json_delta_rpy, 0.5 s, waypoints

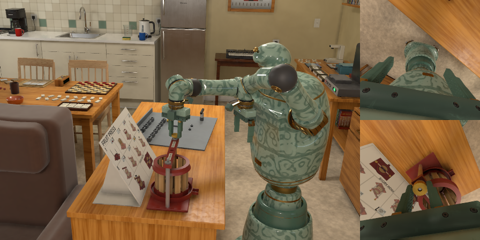R 560 -15 222, 1 -1 -100, -68 73 -1, 29. L 288 72 226, 0 0 -100, 0 -100 0, 110. Base. Camera 1010 1388 832, -30 -89 -35, -95 31 2

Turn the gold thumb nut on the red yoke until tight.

{"right": {"position": {"x": -0.9, "y": 0.8, "z": 0.1}, "rotation": {"roll": -0.5, "pitch": 0.5, "yaw": 53.4}, "grip": 0.37}, "left": {"position": {"x": -0.3, "y": 0.0, "z": 0.1}, "rotation": {"roll": -0.1, "pitch": -0.1, "yaw": 0.0}}}
